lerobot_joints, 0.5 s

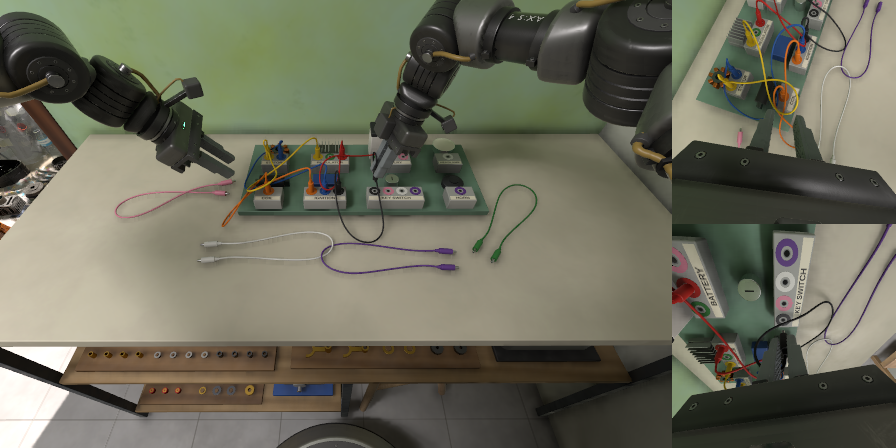R joints 105 10 -116 62 -60 39 44, 635 -86 106, -9 33 -94, -96 -27 0, 10. L joints 104 46 -106 96 -47 19 -115, 606 214 141, 21 -55 -81, -98 -15 -15, 28. Torso joints 644. Base. Camera 127 1 536, 64 0 -77, 0 -100 0
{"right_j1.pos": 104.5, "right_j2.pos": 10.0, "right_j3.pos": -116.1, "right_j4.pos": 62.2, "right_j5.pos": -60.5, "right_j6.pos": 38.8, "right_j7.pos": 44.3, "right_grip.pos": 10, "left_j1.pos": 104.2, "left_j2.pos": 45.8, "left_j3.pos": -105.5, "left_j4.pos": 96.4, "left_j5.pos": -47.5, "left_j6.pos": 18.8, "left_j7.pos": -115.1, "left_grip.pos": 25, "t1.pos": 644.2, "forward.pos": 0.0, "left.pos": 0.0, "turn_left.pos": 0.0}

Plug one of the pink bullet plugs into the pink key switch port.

{"right_j1.pos": 104.1, "right_j2.pos": 9.8, "right_j3.pos": -116.2, "right_j4.pos": 62.0, "right_j5.pos": -60.4, "right_j6.pos": 38.6, "right_j7.pos": 44.4, "right_grip.pos": 0, "left_j1.pos": 105.8, "left_j2.pos": 23.7, "left_j3.pos": -129.7, "left_j4.pos": 55.0, "left_j5.pos": -61.2, "left_j6.pos": 43.9, "left_j7.pos": -148.6, "left_grip.pos": 25, "t1.pos": 643.8, "forward.pos": 0.0, "left.pos": 0.0, "turn_left.pos": 0.0}
